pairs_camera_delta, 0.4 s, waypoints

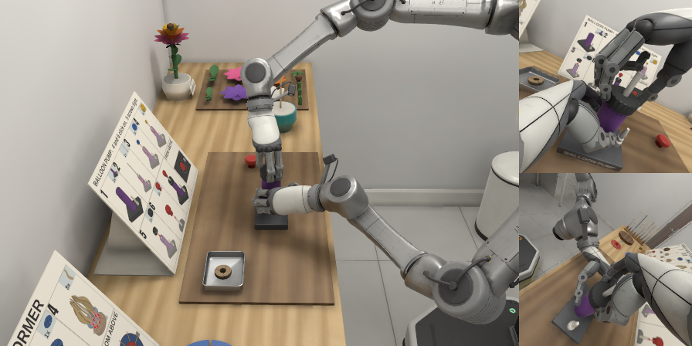R 29 -8 1319, 2 81 59, 14 58 -80, 49, tips 13 18 134, 26 83 135, 7 83 135, -11 44 63. L 29 49 1360, -31 -5 95, 93 -22 30, 39, tips 14 -22 134, 26 -76 135, 7 -79 135, -10 -77 131. Base. Camera 906, -2 -82 -58

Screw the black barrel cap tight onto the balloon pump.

R: position x=+0 y=+1 z=+0 rotation rx=+0.7 ry=+39.6 rz=+28.5 grip=-15 thumb thumb_x=+1 thumb_y=+19 thumb_z=-3 index index_x=-1 index_y=-10 index_z=-1 middle middle_x=+0 middle_y=-10 middle_z=-2 ring ring_x=+0 ring_y=+0 ring_z=-2 | L: position x=+0 y=+5 z=+3 rotation rx=-0.2 ry=+0.1 rz=-0.2 grip=-15 thumb thumb_x=+1 thumb_y=-34 thumb_z=-11 index index_x=-3 index_y=+20 index_z=-5 middle middle_x=-1 middle_y=+11 middle_z=-4 ring ring_x=-1 ring_y=+6 ring_z=-1 | base forward=+0 left=+0 turn_left=+0.0
